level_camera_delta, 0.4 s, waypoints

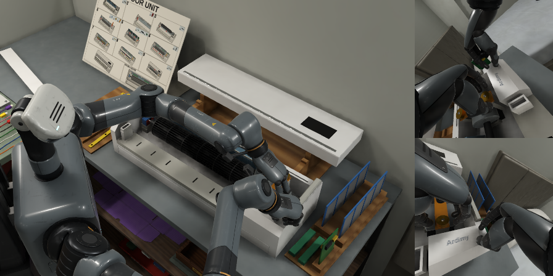R 210 1019 739, -2 99 17, 99 1 10, 4, tips 17 31 123, 25 61 125, 6 44 75, -13 40 67. L 182 1021 831, 3 100 1, -80 2 60, 36, tips 17 -21 123, 26 -73 125, 6 -73 124, -13 -40 66. Base. Camera 1165, 0 69 72, 100 0 0

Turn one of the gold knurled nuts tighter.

R500507500500500500502t500498501i500501500m500500500r500500500 L501501500500501500492t500496500i500505500m500504500r500500500 B500500500
